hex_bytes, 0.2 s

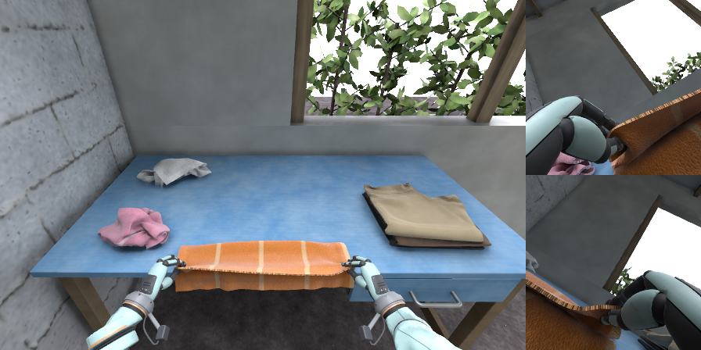R 221 552 434, -37 55 75, 0 -80 60, 0, tips 13 39 105, 19 44 106, 3 41 105. L -216 553 435, 38 55 74, 1 80 -60, 0, tips 11 -38 103, 19 -45 105, 3 -43 104. Base. Head 0 24. Camera 1387, 0 53 85, 100 0 0

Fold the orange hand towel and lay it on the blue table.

80676880E82F7FE814FFF8008008008008008008008008007F98888167E57F57FCFFF800800800800800800800800800800800800800800
